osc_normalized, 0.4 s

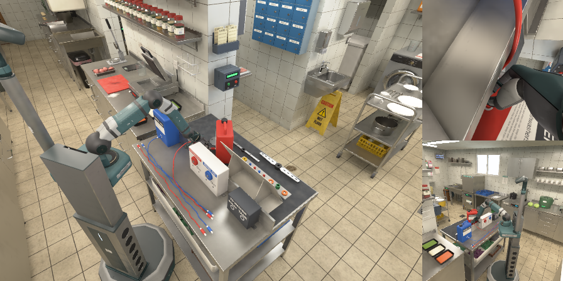R 585 -381 70, 5 -73 -68, 90 33 -28, 0, tips 15 36 125, 16 56 127, 6 43 74. Base. Camera -549 -802 1138, 72 26 -64, 34 -94 1

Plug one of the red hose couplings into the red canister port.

[0.000, 0.000, 0.000, 0.000, 0.000, 0.000, 1.00, 0.010, 0.086, -0.035, 0.022, -0.105, -0.046, 0.000, -0.001, -0.013, 0.000, 0.000, 0.000]
